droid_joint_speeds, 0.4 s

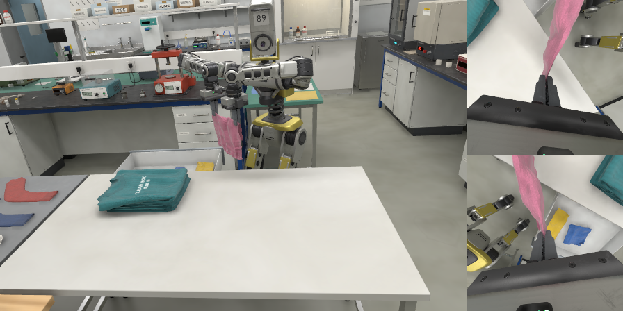R joints 113 21 -99 97 111 -88 0, 414 -42 1068, 1 0 -100, 96 -28 1, 2. L joints 115 33 -106 91 -69 88 129, 468 144 1068, 0 1 -100, -96 27 0, 2. Torso joints 421. Base. Camera 1526 1093 1571, -66 -62 -42, -65 76 -8

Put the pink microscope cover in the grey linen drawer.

[0.00, 0.00, 0.00, 0.00, 0.00, 0.00, 0.00, 0.99, 0.00, 0.00, 0.00, 0.00, 0.00, 0.00, 0.00, 0.99, 0.000, 0.019, 0.000, -0.165]
